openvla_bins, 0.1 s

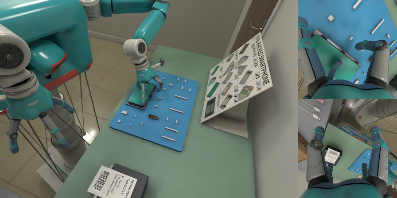R -252 70 431, -6 71 70, 59 -54 60, 126, tips 0 -73 123, 72 0 123, 0 72 123, -72 0 123. L 14 -35 802, 31 76 57, 89 -2 -46, 49, tips 0 32 113, 96 0 108, 0 -30 112, -96 0 108. Camera 592, 6 -71 -70

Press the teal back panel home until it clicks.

128 128 128 128 128 128 255 128 128 128 128 128 128 128 128 128 128 128 128 128 129 129 128 128 128 91 128 127 128 128 128 128 128 128 128 128 128 128
